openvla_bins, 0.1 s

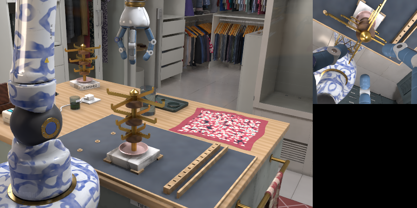R -67 -144 1011, -4 94 34, 84 22 -50, 59, tips 0 -38 146, 33 19 147, -33 19 147. Base. Camera 572, 3 -94 -34

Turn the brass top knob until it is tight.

done
